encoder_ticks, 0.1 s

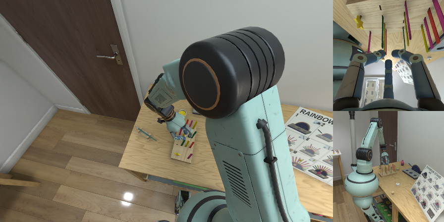R joints -44 36 110 -25 64 104, 306 184 145, -11 -57 -81, 77 -57 29, 17, tips 0 -17 147, 14 8 147, -14 8 147. Torso joints 317. Base. Head 12 57. Camera 37 225 756, 53 11 -84, 21 -98 0
1551,2463,3301,1764,2771,3232,17,0,-17,147,14,8,147,-14,8,147,317,0,0,2048,2186,2696

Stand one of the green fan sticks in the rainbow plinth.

1527,2453,3350,1727,2719,3227,17,0,-18,147,15,8,147,-15,8,147,317,0,0,2048,2184,2695
